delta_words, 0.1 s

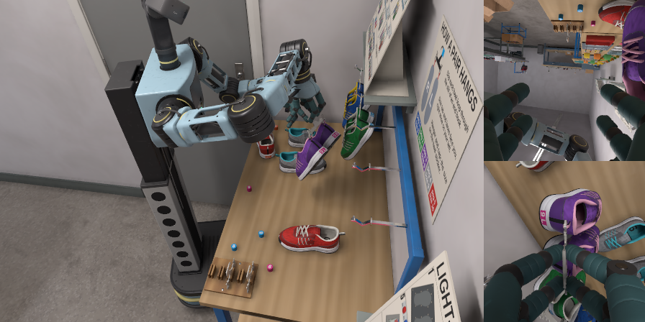R 151 675 924, 24 97 -10, -70 24 67, 0, tips 19 -6 131, 19 6 130, -19 7 130, -19 -6 130. L 46 777 1059, -39 28 -88, 92 8 -39, 68, tips 18 43 131, 19 -42 131, -19 -42 131, -19 42 131. Base. Camera 1835, -8 67 73, 99 12 0

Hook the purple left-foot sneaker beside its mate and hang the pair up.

R right 19 up 4 near 6 tipnear 5 ccw 12 tipright 2 open 1t500523486i500464471m500464471r500536470 Lt500500500i500499500m500500500r500500500 B500500500
